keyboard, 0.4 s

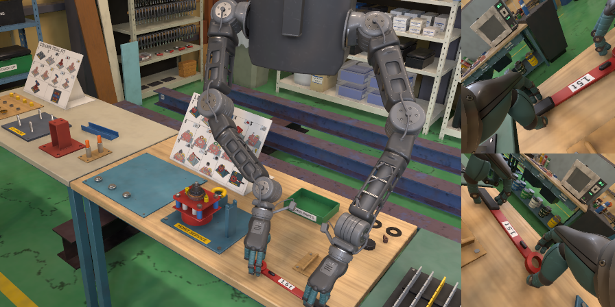R 104 935 1082, 1 100 -1, -35 0 -94, 59, tips 15 10 125, 24 84 126, 7 84 125, -10 40 66. L 254 938 936, 1 100 1, 70 -1 71, 39, tips 15 -20 124, 24 -74 125, 6 -74 125, -10 -40 66. Base. Camera 947, 1 46 89, 100 -2 0

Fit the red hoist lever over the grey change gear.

R> f1 x1 L> a1
